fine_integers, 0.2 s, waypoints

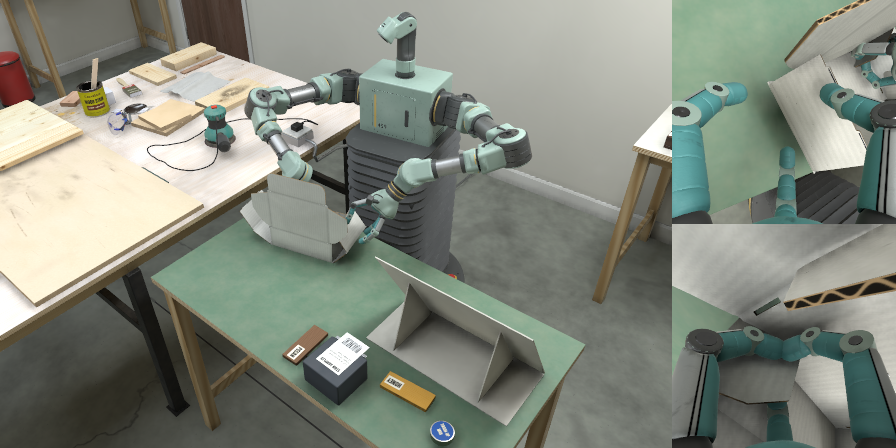R 577 -135 10, 31 -6 -95, -47 86 -21, 1, tips 0 -8 127, 4 2 127, -12 -3 136. L 538 119 121, 48 -48 -73, 7 -81 58, 80, tips 0 45 147, 39 -23 147, -49 -24 147. Base. Camera 1721 837 1236, -65 -44 -62, -53 85 -4
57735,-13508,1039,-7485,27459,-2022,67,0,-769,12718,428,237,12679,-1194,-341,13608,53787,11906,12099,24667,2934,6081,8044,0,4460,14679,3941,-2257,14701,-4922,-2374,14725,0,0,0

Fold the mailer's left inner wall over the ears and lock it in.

57535,-13901,-384,-7365,27774,-2081,1141,0,328,12021,-1046,-492,11291,2341,-1328,10082,53756,13156,8102,23623,3115,5805,7440,0,4420,14604,3934,-2245,14709,-3950,-2258,14653,14,14,3
